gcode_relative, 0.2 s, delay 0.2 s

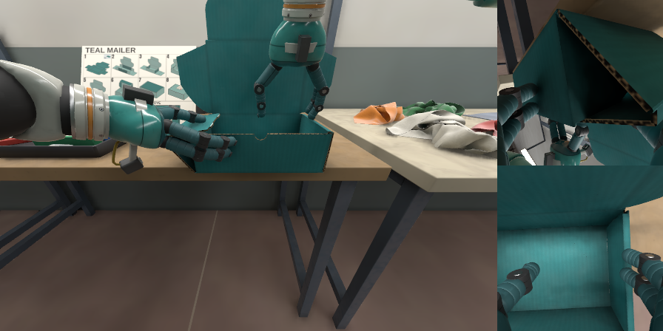R 559 -82 902, 32 -1 -95, 0 -100 2, 89, tips 0 -54 146, 12 53 147, -12 52 147. L 489 70 875, 63 -71 -31, 77 58 26, 91, tips 0 55 145, 12 -54 147, -12 -54 147. Base. Head 0 28. Camera 190 0 963, 88 0 -47, 0 -100 0

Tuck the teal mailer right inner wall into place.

T1 G91 G1 X0.1 Y0.2 Z-2.9 A0.0 B0.0 C0.0 S90.2
T1 M100 (middle) 0.0 1.3 -0.2
T2 G91 G1 X0.0 Y0.0 Z0.0 A0.0 B0.0 C0.0 S87.3
